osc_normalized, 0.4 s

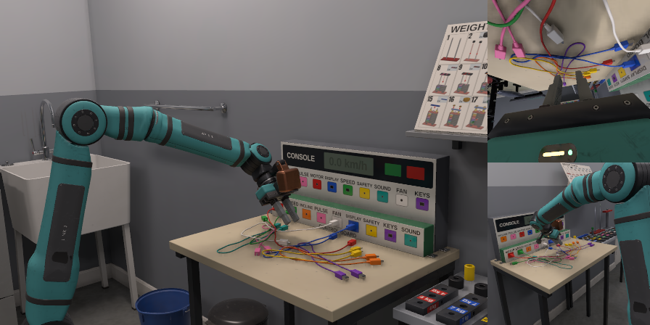R 769 -78 85, 21 -63 -75, 95 32 0, 27. Camera 67 -1405 531, 38 91 -18, 92 -39 -4

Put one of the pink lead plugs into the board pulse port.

[-0.229, -0.005, -0.043, -0.111, -0.004, -0.641, 0.51]
